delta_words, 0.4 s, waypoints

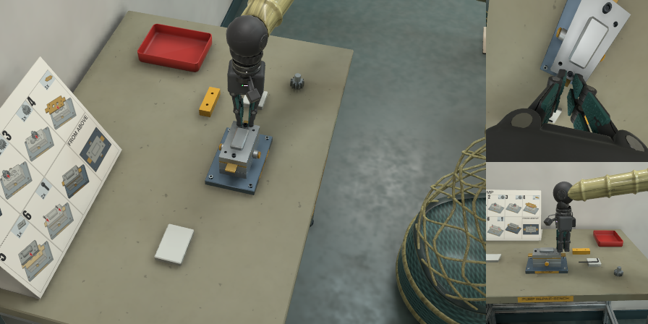R 9 1036 1034, 0 100 0, -100 0 8, 14. Camera 1132, 0 76 65, 100 0 0

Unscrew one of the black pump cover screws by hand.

R right 16 near 8 cw 48
